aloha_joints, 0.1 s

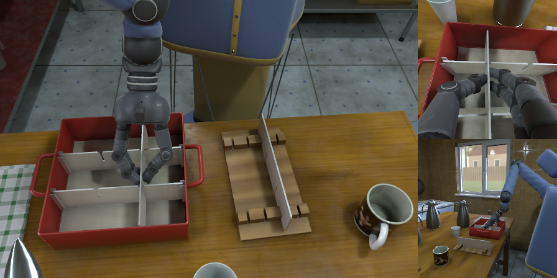R joints 128 18 -127 143 -58 -33 -80, 625 -48 64, 63 12 -77, 27 -96 6, 0, tips 0 -10 176, 15 9 178, -15 10 178. Torso joints 561. Camera 961 178 714, -57 -14 -81, -25 97 1
[2.239, 0.323, -2.222, 2.492, -1.020, -0.575, -1.397, 0.00, 0.000, -0.010, 0.176, 0.015, 0.009, 0.178, -0.015, 0.010, 0.178, 0.561]

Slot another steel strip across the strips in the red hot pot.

[2.232, 0.321, -2.226, 2.493, -1.019, -0.583, -1.396, 0.00, 0.000, 0.011, 0.164, 0.015, -0.008, 0.170, -0.015, -0.008, 0.170, 0.561]
